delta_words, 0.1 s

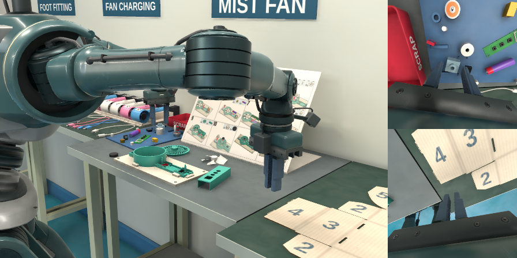R 165 354 827, 0 100 0, 52 0 -86, 10. L -131 411 1559, 0 100 0, -88 0 -47, 40. Base. Camera 452, 0 27 96, 100 0 0

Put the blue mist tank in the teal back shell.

R right 0 L down 12 tipaway 0 B500500500
